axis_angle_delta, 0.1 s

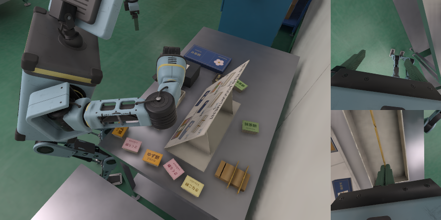R 481 -85 912, -8 -8 -99, -69 72 0, 1. L 404 343 1048, 0 1 -100, -1 -100 -1, 110. Base. Camera 300 -752 1677, 15 58 -80, 97 -25 0

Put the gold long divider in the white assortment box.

right position: 0.1 0.0 -0.6; rotation: 0.67 -0.74 0.00 1.8; gripper: 0.0
left position: 0.0 0.0 0.0
base: 0.0 0.0 0.0
